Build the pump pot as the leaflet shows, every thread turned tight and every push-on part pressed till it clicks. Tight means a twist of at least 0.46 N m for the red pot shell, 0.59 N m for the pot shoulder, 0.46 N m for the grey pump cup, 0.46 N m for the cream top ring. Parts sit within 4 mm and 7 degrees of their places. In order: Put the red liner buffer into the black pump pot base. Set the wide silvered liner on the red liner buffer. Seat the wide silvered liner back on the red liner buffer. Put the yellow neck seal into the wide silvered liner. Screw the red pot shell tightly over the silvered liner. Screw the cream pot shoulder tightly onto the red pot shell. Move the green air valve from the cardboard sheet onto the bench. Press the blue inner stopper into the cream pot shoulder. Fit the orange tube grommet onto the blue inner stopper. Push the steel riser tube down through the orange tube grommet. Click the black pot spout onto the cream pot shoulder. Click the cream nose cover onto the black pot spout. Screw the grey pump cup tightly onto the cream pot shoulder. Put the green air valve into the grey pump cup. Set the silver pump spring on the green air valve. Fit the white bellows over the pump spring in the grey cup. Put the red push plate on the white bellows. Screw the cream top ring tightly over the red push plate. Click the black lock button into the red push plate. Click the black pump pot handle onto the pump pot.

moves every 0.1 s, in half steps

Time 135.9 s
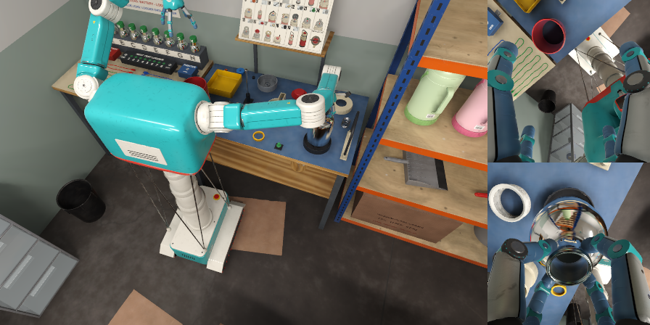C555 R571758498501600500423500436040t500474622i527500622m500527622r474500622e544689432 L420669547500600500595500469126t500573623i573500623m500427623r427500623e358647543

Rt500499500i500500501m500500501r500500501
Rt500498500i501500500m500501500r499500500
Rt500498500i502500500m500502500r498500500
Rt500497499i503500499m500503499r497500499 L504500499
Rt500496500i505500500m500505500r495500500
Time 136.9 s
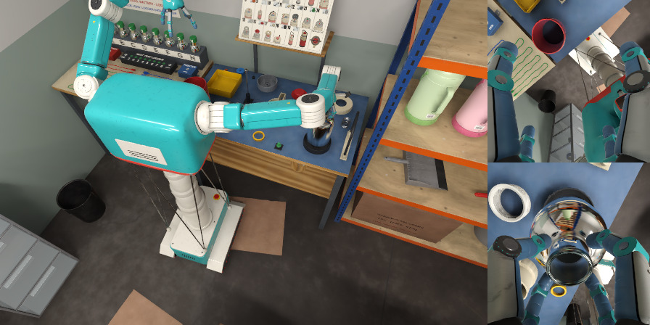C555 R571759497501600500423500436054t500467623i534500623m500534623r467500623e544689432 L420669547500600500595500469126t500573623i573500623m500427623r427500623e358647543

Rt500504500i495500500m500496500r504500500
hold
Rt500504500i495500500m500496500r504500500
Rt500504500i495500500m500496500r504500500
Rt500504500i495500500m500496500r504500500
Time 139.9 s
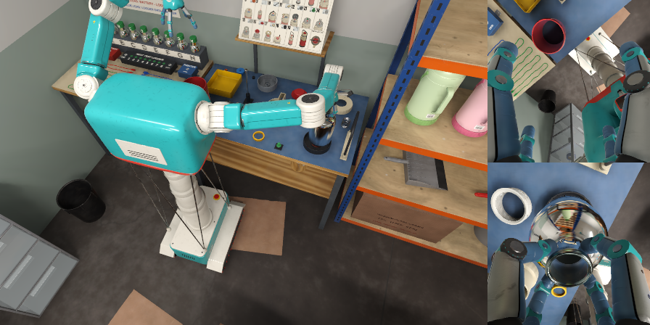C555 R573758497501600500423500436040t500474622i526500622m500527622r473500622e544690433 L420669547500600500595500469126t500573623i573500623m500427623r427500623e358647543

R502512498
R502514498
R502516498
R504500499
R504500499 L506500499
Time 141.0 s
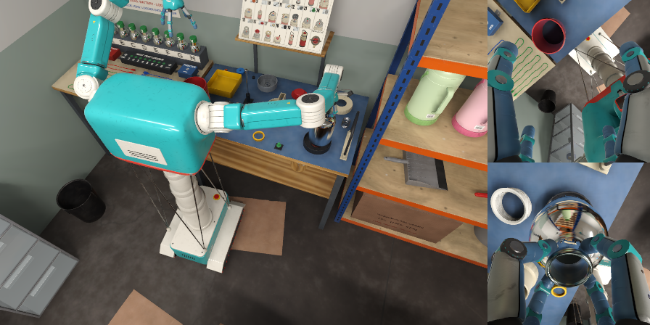C555 R573758497501600500423500436040t500474622i526500622m500527622r473500622e544690433 L420669547500600500595500469126t500573623i573500623m500427623r427500623e358647543

Rt500499500i501500500m500501500r499500500
R502506498t500498500i502500500m500502500r498500500
Rt500497500i503500500m500503500r497500500 L504500499
Rt500497500m500503500r497500500
hold
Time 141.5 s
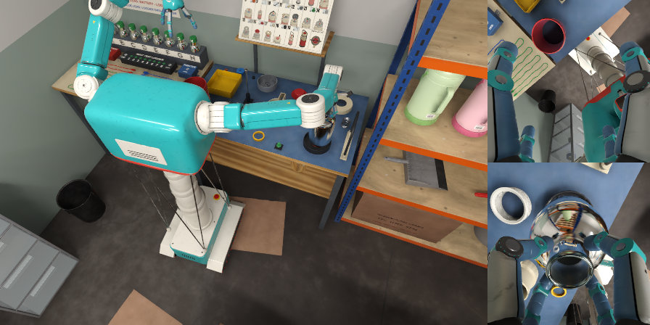C555 R572758497501600500423500436049t500469622i531500623m500531623r469500623e544690433 L420669547500600500595500469126t500573623i573500623m500427623r427500623e358647544

hold
hold
hold
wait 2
R504476499
R500452498502498502500t500497500i505500500m500503500r496500500
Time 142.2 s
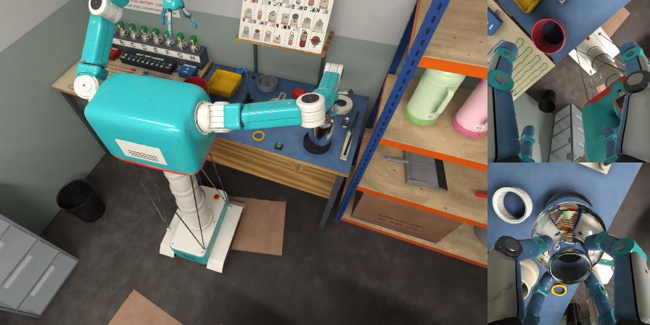C555 R572754498500600500423500436051t500469622i531500623m500533623r468500623e544689432 L420669547500600500595500469126t500573623i573500623m500427623r427500623e358647544

R486446501500488502500t500490500i511500500m500510500r490500500
R464456506500476500500t500490501i511500500r490500500
R433472512500464500500t500492501
R403490519500456500500m500504500r496500500
R390516523500456500500
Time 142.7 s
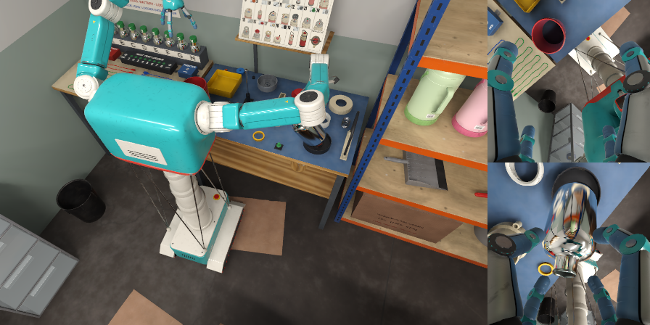C555 R555746501501600500446501416071t500458623i542500623m500542623r458500623e542683429 L419669547500600500595500469126t500573623i573500623m500427623r427500623e358647544

R392540523500458502500t500499500
R400562522500464502500
R407576522500468502500
R409586520500470502500
R414590517500472500500
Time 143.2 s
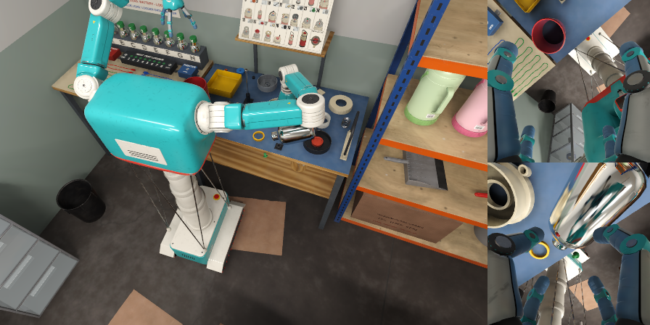C555 R527764507500600500475500403073t500457623i543500623m500543623r458500623e545692436 L419669547500600500595500469126t500573623i573500623m500427623r427500623e358647544

R418592516500474500500
R420592516502476502500e498576565
R420594516502476502500e492580568
R422596514500476500500e485586569
R429594511500478500500e478586565
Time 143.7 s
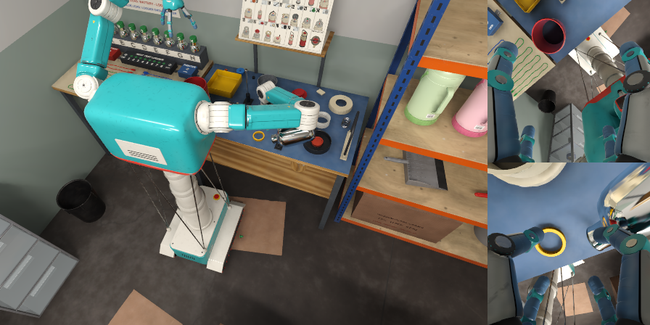C555 R505789511500600500498500400073t500457623i543500623m500543623r458500623e544713449 L419669547501600500595499469126t500573623i573500623m500427623r427500623e358647544

R439588509500478500500e473580558
R456574506500480500500e475562546
R473554503502486500500
R488530500502492500500
hold
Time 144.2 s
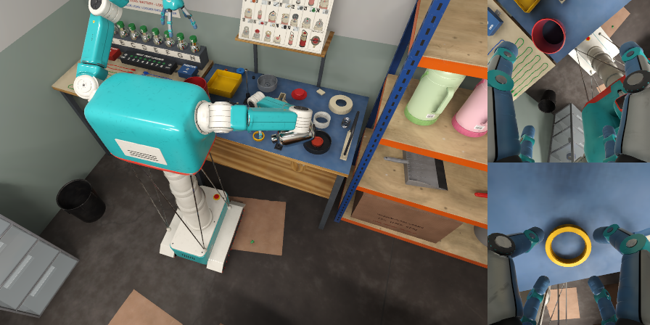C555 R495804513500600500511500401073t500457623i543500623m500543623r458500623e539726456 L420669547500600500595500469126t500573623i573500623m500427623r427500623e358647544

hold
hold
hold
hold
R502520498
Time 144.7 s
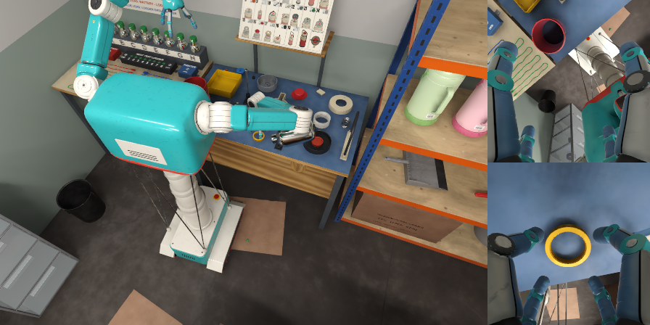C555 R496804513500600501511500401073t500457623i543500623m500543623r458500623e539726456 L420669547500600500595500469126t500573623i573500623m500427623r427500623e358647544

R500538498t500503500i498500500m500497500r502500500
R499542496t500501500m500498500
R499538496500498502500t500502500m500498500
R500524498i498500500m500498500r502500500
R500510498i499500500m500499500r500500501
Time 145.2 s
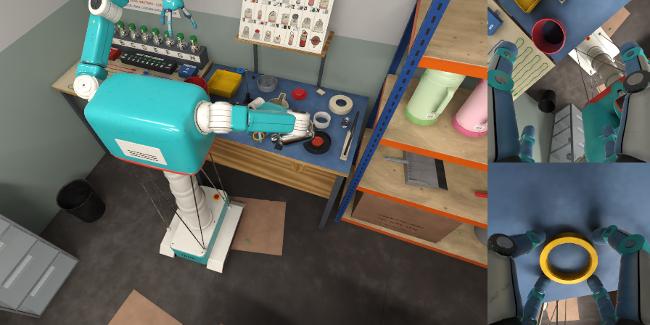C555 R495812513500600500512500401068t500459623i541500623m500541623r459500623e537731457 L420669547500600500595500469126t500573623i573500623m500427623r427500623e358647544

Rt500501500r501500500
Rt500504500i496500500m500496500r504500500
Rt500505500i495500500m500495500r505500500
Rt500505500i495500500r505500500
Rt500505500i495500500m500495500r505500500
Rt500501500i498500500m500501500r500500501
Rt500501500m500499500r501500500
hold
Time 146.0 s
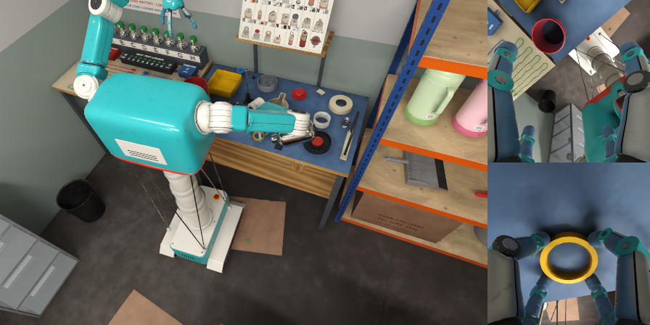C555 R495812512500600500512500401059t500464624i536500623m500537623r464500623e537731457 L420669547500600500595500469126t500573623i573500623m500427623r427500623e358647544

Rr502500499
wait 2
R504484499500504500500
R511462498500508500500
R527442497500514500500
R545428498500520500500
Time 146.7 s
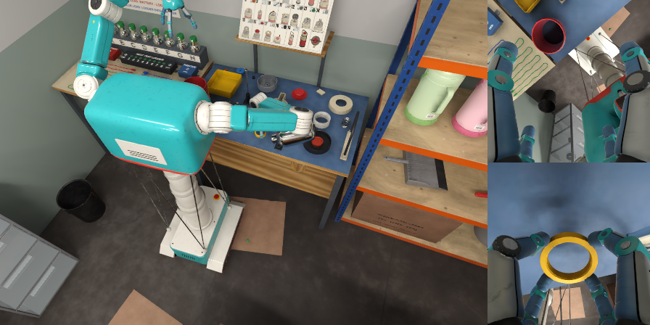C555 R499802512500600500504500400059t500464624i536500623m500537623r464500623e540726455 L419669547500600500595499469126t500573623i573500623m500427623r427500623e358647544

R560416497500526500500
R566410494500528500500
R569406488500532500500
R566406484500536500500
R564406475500542500500
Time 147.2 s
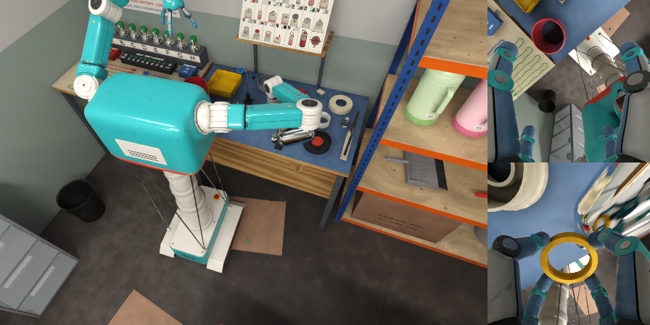C555 R516777510500600500474501404059t500464624i536500623m500537623r464500623e545707444 L420669547500600500595500469126t500573623i573500623m500427623r427500623e358647544

R563408467500548502500
R574418465500548502500
R585430467500544500500
R594438472500538500500
R600442478500534502500
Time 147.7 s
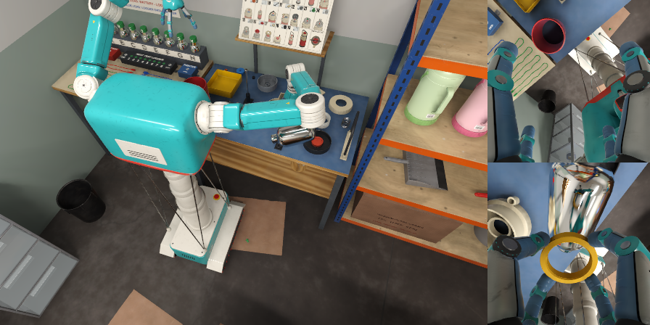C555 R539756502500600500437500422059t500464624i536500623m500537623r464500623e543687431 L419669547500600500595499469126t500573623i573500623m500427623r427500623e358647544

R603448480500530502500
R605452483500530500500
R603458482498530500500
R594466485500528500500
R573486489500526500500
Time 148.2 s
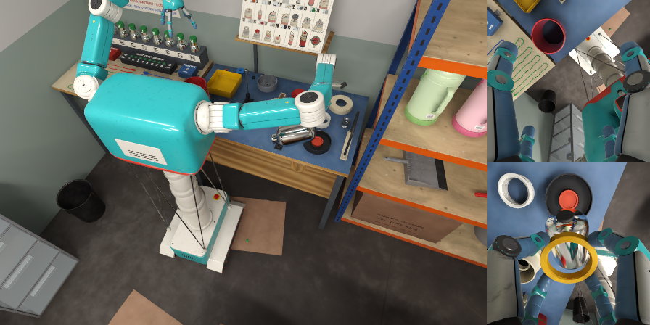C555 R565744498499600500418500442059t500464624i536500623m500537623r464500623e542684429 L420669547501600500595499469126t500573623i573500623m500427623r427500623e358647544

R552500493500522498500
R529506495500514498500
R511504498
Rt500501499
hold
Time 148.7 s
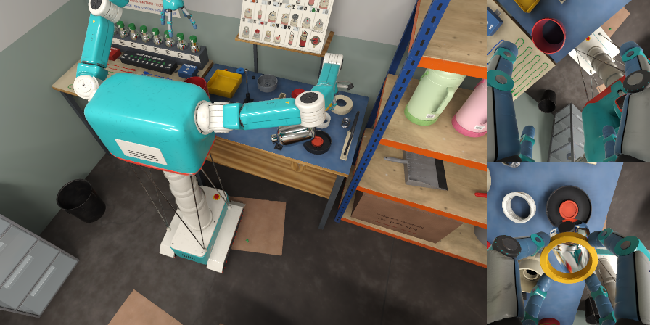C555 R570744498500600500414500450059t500464623i536500623m500537623r464500623e543685430 L419669547501600500595499469126t500573623i573500623m500427623r427500623e358647544

R498504500500496500500
R475508504500484500500
R446514508500468500500
R416520515500444500500
R397526520500424502500
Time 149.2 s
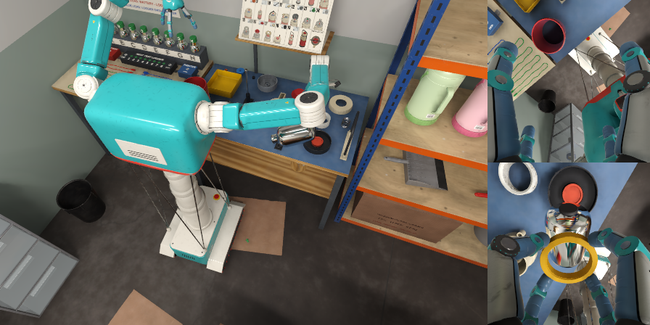C555 R555747501501600500434501425059t500464623i536500623m500537623r464500623e542684429 L419669547500600500595500469126t500573623i573500623m500427623r427500623e358647544

R388528524498412502500t500501500
R385530528498406502500e508520532
R384532532500408502500
R386534536500412500500
R388540536500414500500
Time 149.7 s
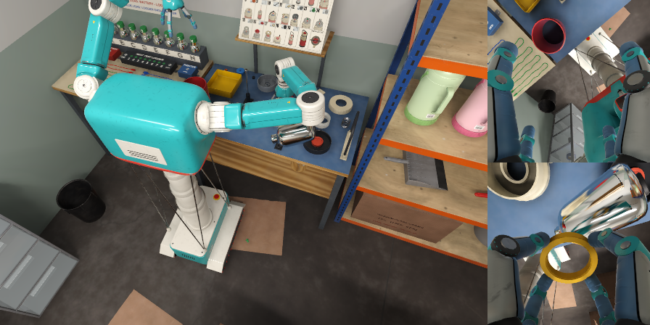C555 R523755509501600500514500401059t500464623i536500623m500537623r464500623e545691437 L419669547500600500595500469126t500573623i573500623m500427623r427500623e358647544

R392544537500416502500
R396556534500416502500
R399568530500412502500
R407580522498408502500
R416592515500408500500e469572590
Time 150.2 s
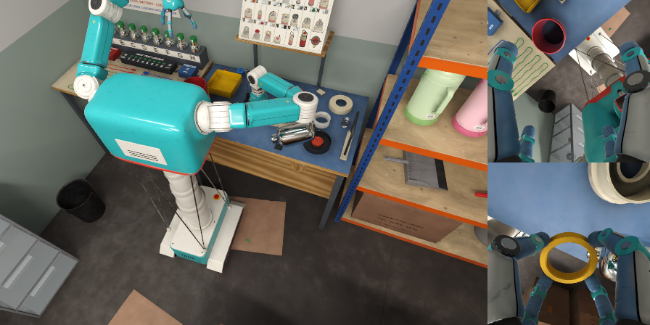C555 R495773517500600499583500445059t500464623i536500623m500537623r464500623e543710457 L420669547500600500595500469126t500573623i573500623m500427623r427500623e358647544

R431604510500412500500
R444612504500418500500
R462616499500430502500
R474610497500444502500
R488590498500464500500
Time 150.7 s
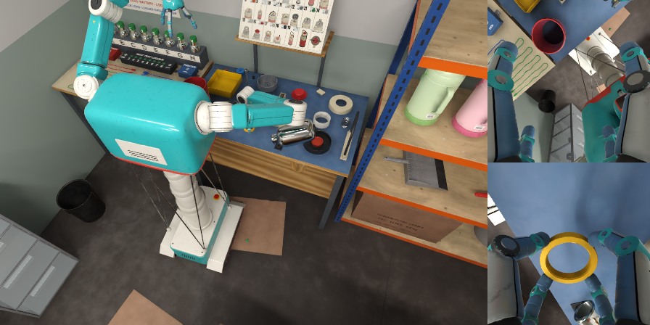C555 R482802518500600500600500507059t500464623i536500623m500537623r464500623e536727467 L420669547500600500595500469126t500573623i573500623m500427623r427500623e358647544

R496564497500478500500
R500534498
R502510498
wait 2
R502502498
R502506498
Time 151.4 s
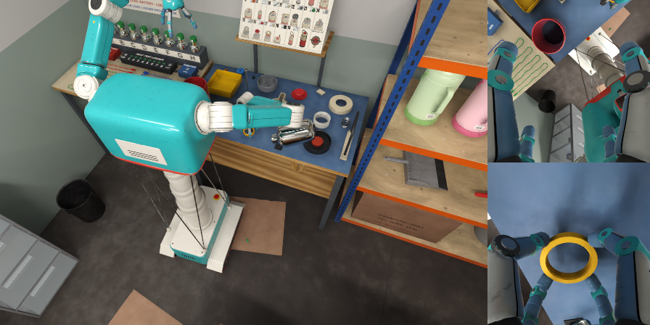C555 R482808518500600500599500513059t500464623i536500623m500537623r464500623e534732468 L420669547500600500595500469126t500573623i573500623m500427623r427500623e358647544

R502510498
R502512498
R502510498
R500510498
R500510498
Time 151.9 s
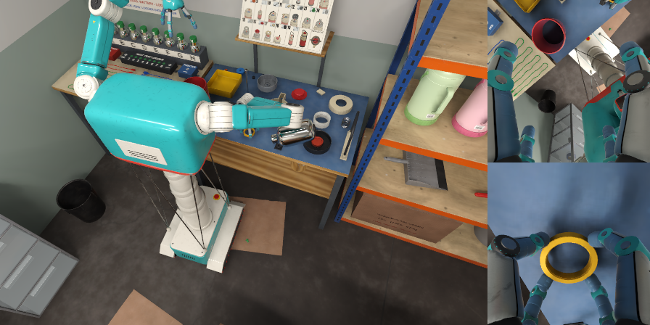C555 R482810518500600500599500513059t500464623i536500623m500537623r464500623e533733468 L420669547500600500595500469126t500573623i573500623m500427623r427500623e358647544

R502510498
R502510498
R502508498
R502508498
R502510498
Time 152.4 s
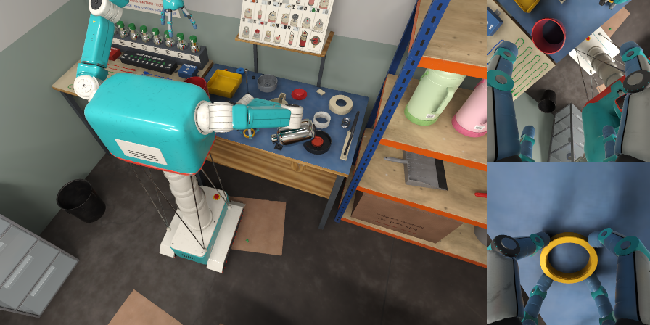C555 R482812518500600500599500513059t500464623i536500623m500537623r464500623e533734468 L419669547500600500595500469126t500573623i573500623m500427623r427500623e358647544

R502510498
R502502498
L504500499
R502502498
hold
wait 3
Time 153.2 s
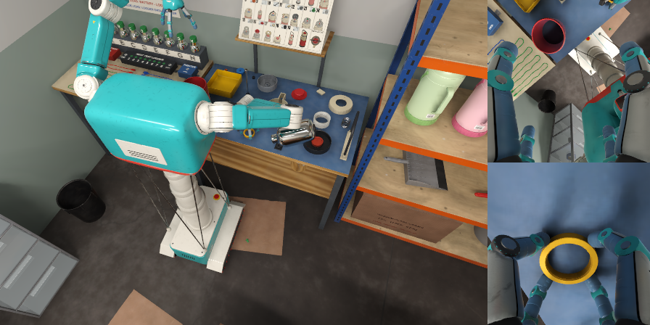C555 R482813518500600500599500513059t500464623i536500623m500537623r464500623e533734468 L419669547500600500595499469126t500573623i573500623m500427623r427500623e358647544

Ri499500500m500499500r501500500
Rt500499500i501500500m500501500r499500500
Rt500498500i502500500m500502500r498500500
Rt500497500i503500500m500503500r497500500
Rt500496500i504500500m500505500r496500500
Rt500496500i505500500r496500500
Rt500497500
Rt500498500
hold
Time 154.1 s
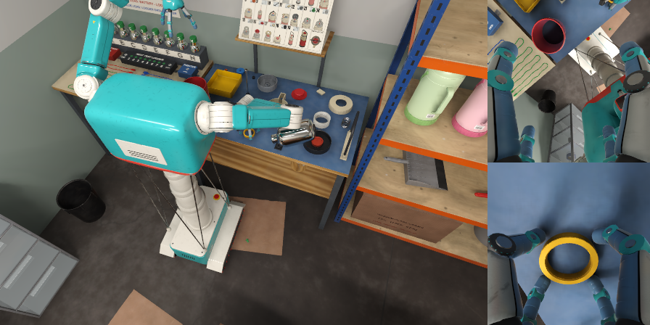C555 R482813518500600500599500513070t500459623i542500623m500542623r459500623e533734468 L419669547500600500595500469126t500573623i573500623m500427623r427500623e358647544

hold
R500480498t500499500r499500500
R503456496500498500500
R507446495500496498500
R512448490501492496500t500496500i504500500m500504500r495500500
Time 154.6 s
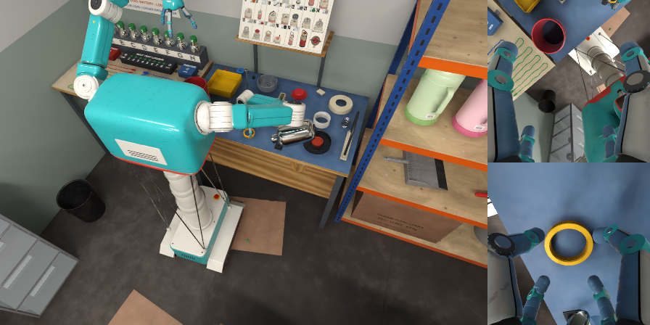C555 R483803518501600500599499515071t500458623i542500623m500542623r458500623e535729468 L419669547500600500595500469126t500573623i573500623m500427623r427500623e358647544

R526458478499478492500i505500500m500505500
R543472467496466487500t500496500i504500500m500504500
R552484461495460485500
R552492459495458485500
R554494459493456484500
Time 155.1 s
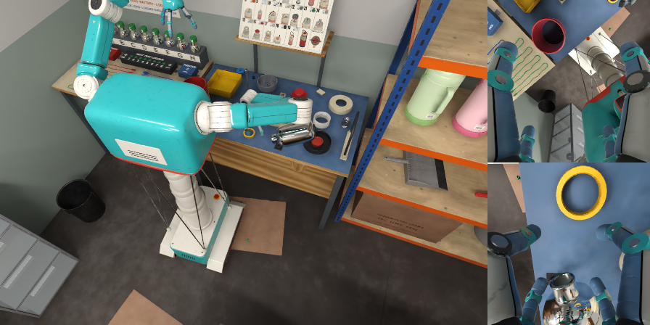C555 R495797509514599500587488547080t500453623i546500623m500546623r454500623e540719462 L419669547500600500595500469126t500573623i573500623m500427623r427500623e358647544

R554494459493458484500
R547494464493462484500
R538496470492470486500
R524500482495482493500
hold
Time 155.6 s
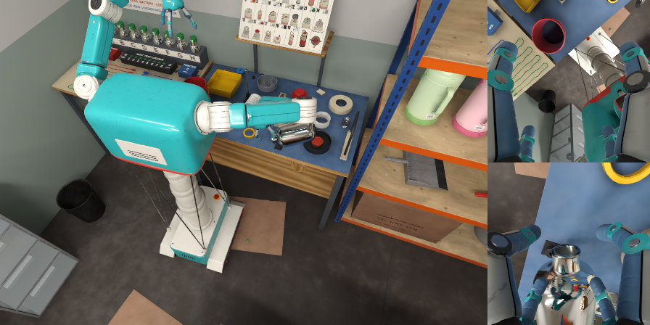C555 R505795502524597500569483570080t500453623i546500623m500546623r454500623e543713456 L419669547500600500595500469126t500573623i573500623m500427623r427500623e358647544

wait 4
R500504498
hold
hold
hold
R502506498
R505510497
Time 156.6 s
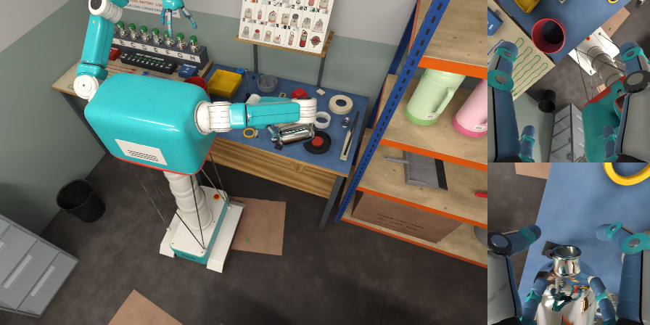C555 R505796502524597500570483570080t500453623i546500623m500546623r454500623e543713456 L419669547500600500595500469126t500573623i573500623m500427623r427500623e358647544

R507512497
R507512497
R505512497500502500500
R505514497
R505514497
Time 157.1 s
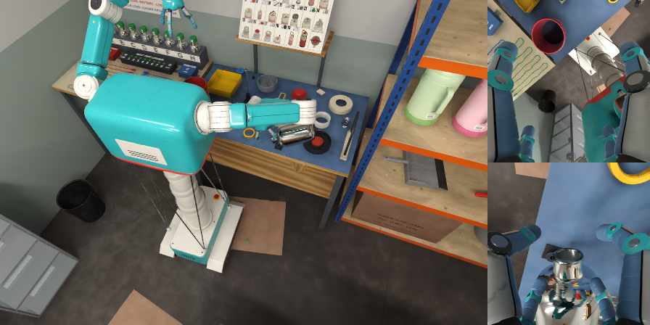C555 R506799501524597499570483569080t500453623i546500623m500546623r454500623e543714455 L419669547500600500595499469126t500573623i573500623m500427623r427500623e358647544

R505512497
R505512497
R504514499
R506514499
R507512497
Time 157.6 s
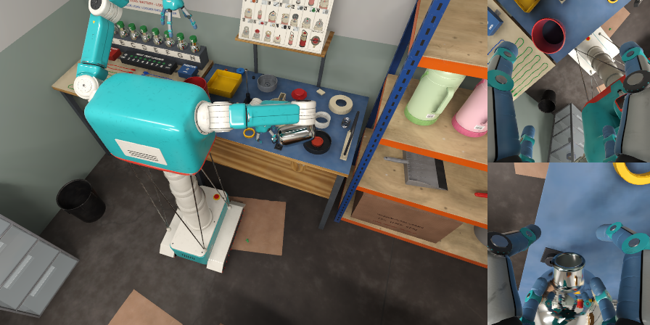C555 R506802501524597499570483569080t500453623i546500623m500546623r454500623e543716455 L419669547500600500595500469126t500573623i573500623m500427623r427500623e358647544

R505512497
R504512499
R504514499
R504514499
R504512499
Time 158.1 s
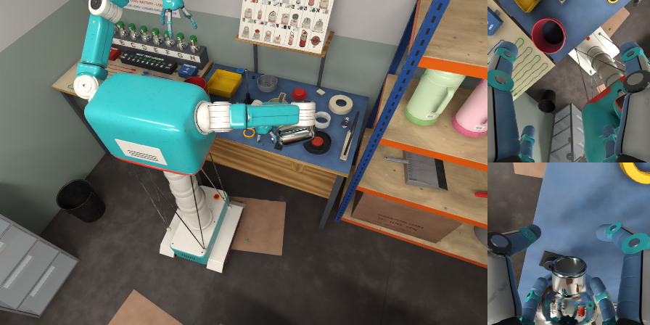C555 R507804501524597499570483569080t500453623i546500623m500546623r454500623e542717455 L419669547500600500595500469126t500573623i573500623m500427623r427500623e358647544

R504512499
R505514497
R505514497
R506512499
R504508499
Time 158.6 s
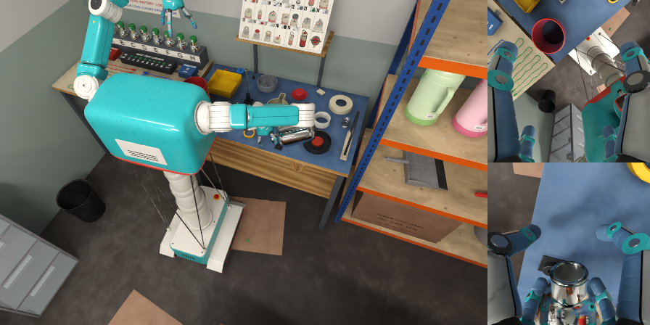C555 R508807501524597499570483569080t500453623i546500623m500546623r454500623e542719455 L419669547500600500595500469126t500573623i573500623m500427623r427500623e358647544

hold
hold
Rt500502500i498500500m500498500r502500500
Rt500510500i490500500m500490500r510500500
Rt500504500i495500500m500494500r506500500
Rt500501500i499500500m500499500r501500500
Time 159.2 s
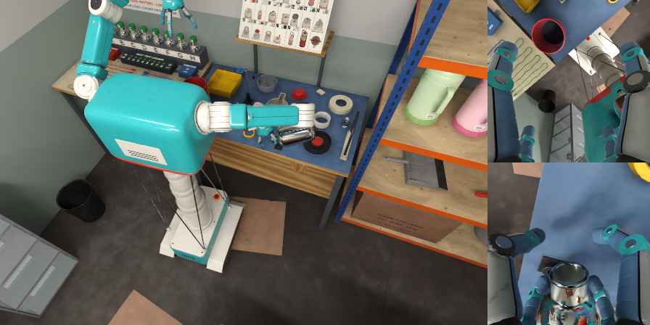C555 R508808501524597499570483569069t500459623i541500623m500541623r459500623e542719455 L419669547500600500595500469126t500573623i573500623m500427623r427500623e358647544

Rt500505500i495500500m500501500r505500500
Rt500505500m500499500
Rm500499500
Rt500503499i495500499m500494499r505500499
Rt500510497i484500495m500482496r516500496
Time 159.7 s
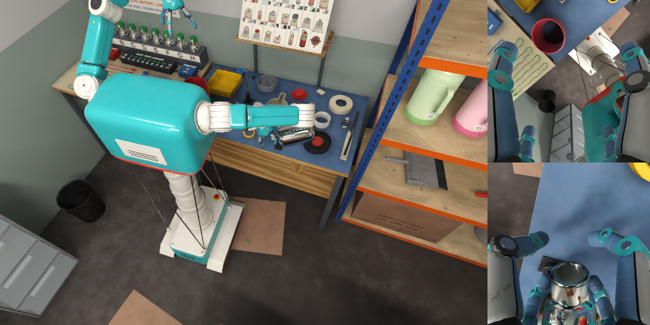C555 R508807501524597499570483569065t500463623i536500623m500542623r462500623e542719455 L419669547500600500595500469126t500573623i573500623m500427623r427500623e358647544

Rt500518495i475500491m500471492r527500491
Rt500517495i476500491m500470491r529500490
Rt500493503i511500504m500495501r502500501
hold
R502504498m500494500
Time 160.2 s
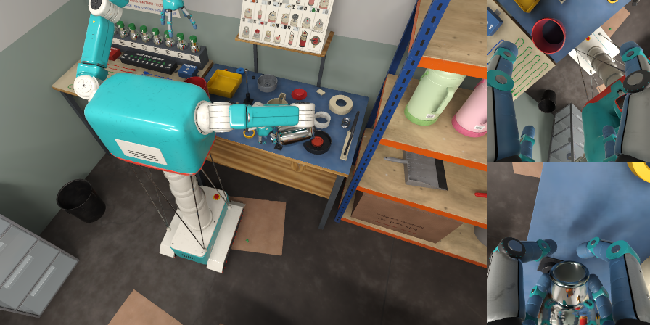C555 R508807501524597499570483569056t500470622i526500622m500540624r462500623e542719455 L419669547501600500595499469126t500573623i573500623m500427623r427500623e358647544

Rm500492500r504500500
Rm500491499r505500500
Rm500490499
Rr506500500
Rm500489498r507500499
Rm500489498r508500499
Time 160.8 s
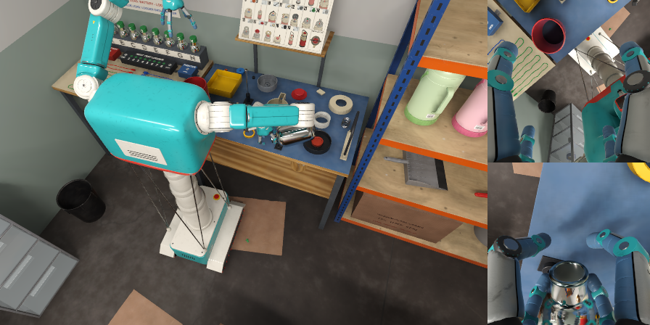C555 R508807501525597499570483569059t500466623i534500623m500538624r462500624e542719455 L419669546500600500595499469126t500573623i573500623m500427623r427500623e358647544

Rm500488498
Rt500502500i498500500m500492499r506500499
Rt500504499i494500499m500491498r509500498
Rt500510497i485500496m500484496r517500496
Rt500515495i479500492m500475492r525500492
Rt500497501i504500501m500495500r505500500
R502502498m500494500r506500500
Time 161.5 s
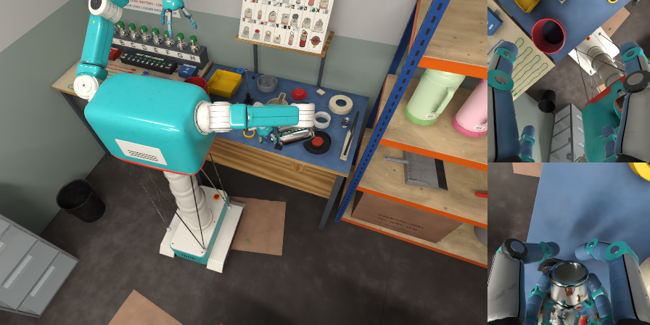C555 R508807501525597499570483569048t500477620i519500619m500538623r463500623e542719455 L419669546500600500595500469126t500573623i573500623m500427623r427500623e358647544

R502498498m500493499
R502496498m500491499r508500499
R502492500m500489498r509500498
R504488501m500488498r510500498
R504486499m500487498r511500498
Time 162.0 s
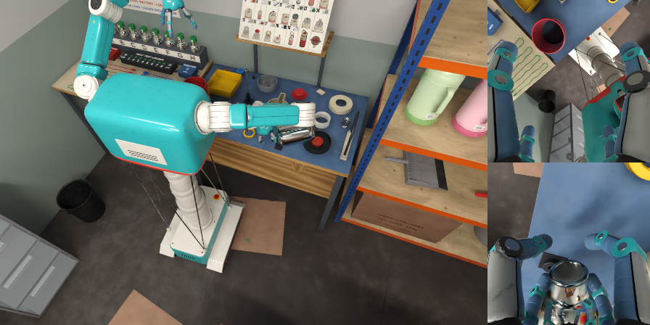C555 R508805501524597499570483569058t500467623i532500623m500538624r462500624e542717455 L419669547500600500595500469126t500573623i573500623m500427623r427500623e358647544

R503486496m500486497r512500497
R504488499m500486497r513500497
R504488499m500485497r514500497
R504488499m500484496r514500497
R504490499m500483496r515500497
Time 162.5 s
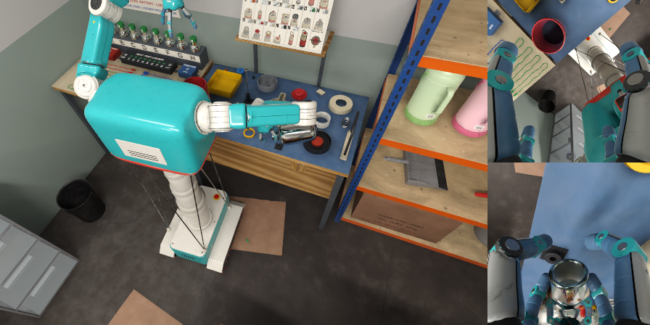C555 R509801501524597499570483569057t500467623i532500623m500538624r463500624e543715454 L419669547500600500595500469126t500573623i573500623m500427623r427500623e358647544

R504494499m500482495r516500496
R502496498m500481495r517500496
Rm500480495r518500496
R502502498r519500495
Rm500479494
Rm500478494r520500495
Rm500477493r521500494
Rm500476493r522500494
hold
Rt500501500i499500500m500482495r516500496
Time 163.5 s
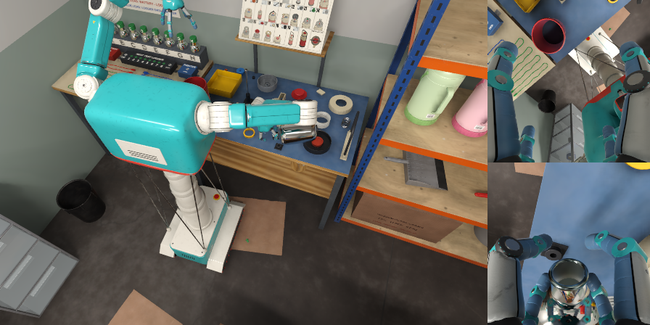C555 R509800501524597499570483569057t500467623i532500623m500537624r463500624e543714454 L419669547500600500595500469126t500573623i573500623m500427623r427500623e358647544

R502492498t500504499i494500498m500488497r511500497
R504480499502502502500t500511497i485500495m500482495r518500495
R504474499501502504500t500516494i477500491m500473491r527500491
R503472496499500504500t500513495i481500492m500472490r528500490
R504472499499498504500t500491503i512500504m500493500r507500500
